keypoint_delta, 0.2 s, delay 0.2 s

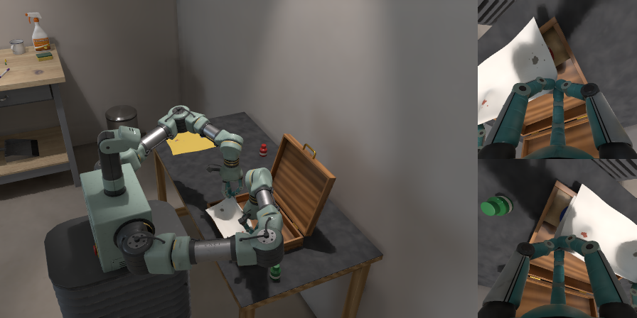R 89 1106 1150, -1 100 0, -40 0 92, 0, tips 0 -5 145, 8 2 145, -7 8 145. L -5 1107 1368, 0 100 0, -39 0 92, 0, tips 0 5 144, 8 -7 145, -8 -2 144. Base. Camera 1217, 1 56 83, 100 -3 0

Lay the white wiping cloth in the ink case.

R571522536500500505504501496t500508496i489496494m509491494 L575522527504499497500499505t500493495i490509493m510504494 B500500500
